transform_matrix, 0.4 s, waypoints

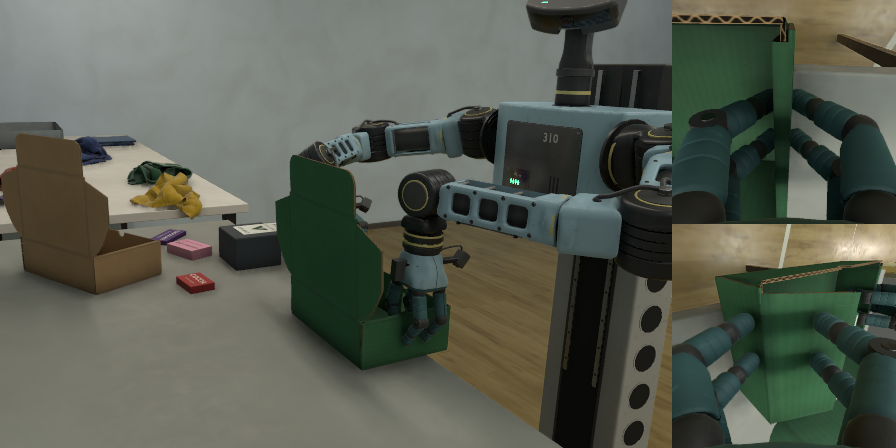R 445 -109 871, -7 69 -72, -7 72 69, 44, tips 19 -30 131, 19 30 131, -19 30 131, -19 -30 131. L 446 128 822, 4 -3 -100, -10 99 -4, 3, tips 19 10 130, 19 -9 131, -19 -9 130, -19 10 130. Base. Camera 914 884 1210, -39 -89 -24, -92 40 2
right matrix: -0.995 -0.068 -0.068 0.445 -0.096 0.720 0.687 -0.109 0.002 0.690 -0.723 0.871; gripper: 0.044; thumb: 0.019 -0.030 0.131; index: 0.019 0.030 0.131; middle: -0.019 0.030 0.131; ring: -0.019 -0.030 0.131
left matrix: -0.995 -0.096 0.035 0.446 -0.098 0.995 -0.033 0.128 -0.032 -0.037 -0.999 0.822; gripper: 0.003; thumb: 0.019 0.010 0.130; index: 0.019 -0.009 0.131; middle: -0.019 -0.009 0.130; ring: -0.019 0.010 0.130
base: 0.000 0.000 0.000

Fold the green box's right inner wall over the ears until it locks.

right matrix: -0.995 -0.096 -0.023 0.445 -0.098 0.909 0.406 -0.101 -0.018 0.406 -0.914 0.851
left matrix: -0.995 -0.097 0.035 0.446 -0.098 0.995 -0.034 0.128 -0.031 -0.038 -0.999 0.821; gripper: 0.000; thumb: 0.019 -0.012 0.118; index: 0.019 0.024 0.110; middle: -0.019 0.021 0.110; ring: -0.019 -0.021 0.111
